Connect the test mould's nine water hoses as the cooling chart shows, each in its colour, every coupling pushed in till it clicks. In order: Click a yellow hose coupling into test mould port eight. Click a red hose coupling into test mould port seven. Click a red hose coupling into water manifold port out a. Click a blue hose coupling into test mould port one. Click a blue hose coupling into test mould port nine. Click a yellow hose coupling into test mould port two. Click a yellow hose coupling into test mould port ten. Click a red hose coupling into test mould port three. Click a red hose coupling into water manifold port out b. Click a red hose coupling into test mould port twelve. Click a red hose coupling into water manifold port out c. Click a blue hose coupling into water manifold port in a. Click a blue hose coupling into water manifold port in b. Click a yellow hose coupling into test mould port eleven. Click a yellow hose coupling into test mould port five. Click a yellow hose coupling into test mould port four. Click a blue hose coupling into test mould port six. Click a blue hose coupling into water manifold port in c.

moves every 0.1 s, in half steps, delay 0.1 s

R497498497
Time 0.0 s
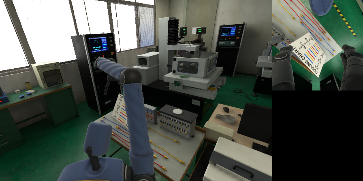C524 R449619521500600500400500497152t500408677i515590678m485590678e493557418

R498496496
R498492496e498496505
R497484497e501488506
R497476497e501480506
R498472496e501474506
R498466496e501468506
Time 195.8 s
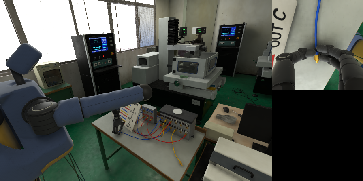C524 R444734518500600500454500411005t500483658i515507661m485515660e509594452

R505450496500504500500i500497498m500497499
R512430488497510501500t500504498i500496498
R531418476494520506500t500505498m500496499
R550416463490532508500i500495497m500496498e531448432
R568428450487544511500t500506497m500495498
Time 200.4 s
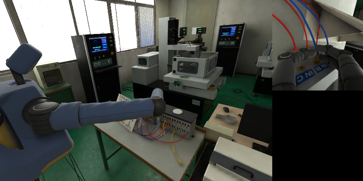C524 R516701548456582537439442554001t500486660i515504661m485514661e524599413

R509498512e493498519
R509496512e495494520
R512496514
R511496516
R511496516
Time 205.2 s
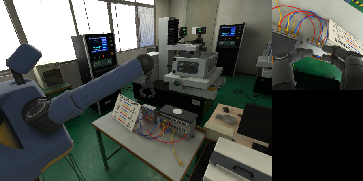C524 R522648541494600504408493538024t500476658i515523660m485523660e509540432

hold
hold
hold
hold
R492496502
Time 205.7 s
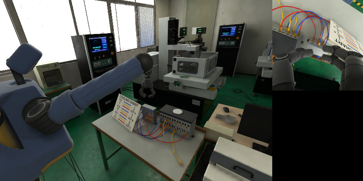C524 R522648541495600502407495537024t500476658i515523660m485523660e509539433

hold
hold
hold
B501502499
B504509498
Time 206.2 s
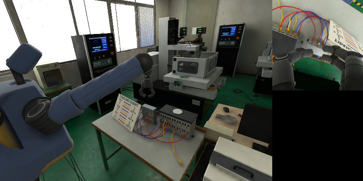C524 R521648542495600502407495537024t500476658i515523660m485523660e509539434

B508519495
B513529492
B518539490
B522547488
B526554486
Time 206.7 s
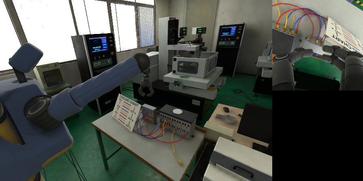C524 R518648549495600502408495539024t500476658i515523660m485523660e503539443

B528559485
R499496497 B529561485
B529561485
B528560485
B526557486
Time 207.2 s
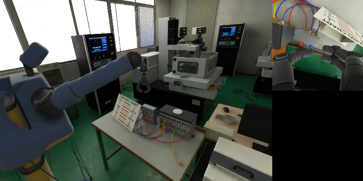C524 R513648571495600502410495543024t500476658i515523660m485523660e493539463

B523551487
B520543489
B516535491
B512525494
B507514497
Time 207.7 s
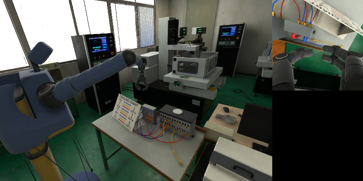C524 R510648587496600502412495547024t500476658i515523660m485523660e485539481

hold
hold
hold
hold
hold
